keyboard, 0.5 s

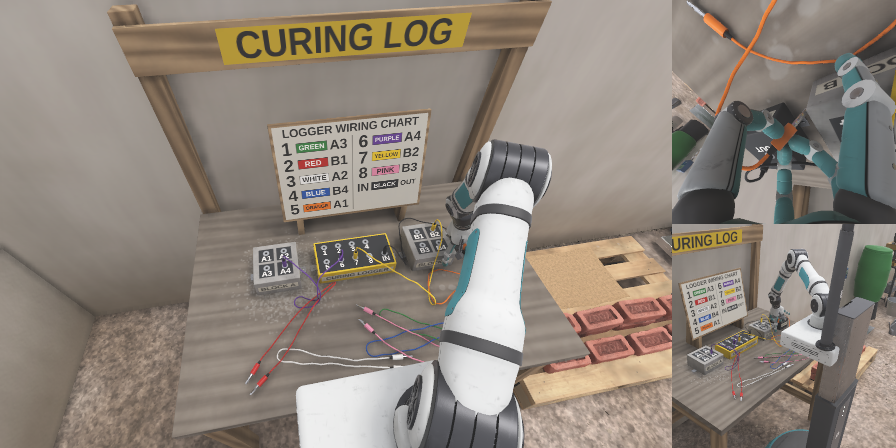R 444 884 646, 36 93 9, -26 0 97, 12, tips 0 -14 132, 89 -29 145, 7 12 132, -8 11 131, -99 -32 141. Base. Camera 976, 0 76 64, 100 0 0

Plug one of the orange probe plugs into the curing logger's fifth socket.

> a16 r11 s4 k4 j13 x12 middle -1 1 0
